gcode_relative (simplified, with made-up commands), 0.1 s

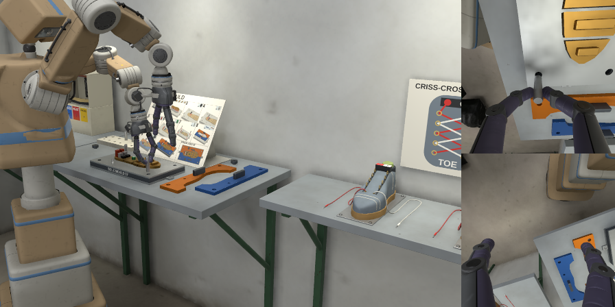R 327 -345 255, 0 0 -100, 0 100 0, 126, tips 0 -74 146, 0 74 147. L 379 -18 86, 9 -19 -98, 91 41 1, 9, tips 0 13 146, 0 -13 147. Base. Camera -139 -1639 593, 45 85 -28, 88 -47 0

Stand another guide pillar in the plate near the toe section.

T2 G91 G1 X0.4 Y2.2 Z0.0 A0.0 B0.0 C0.0 S0.0
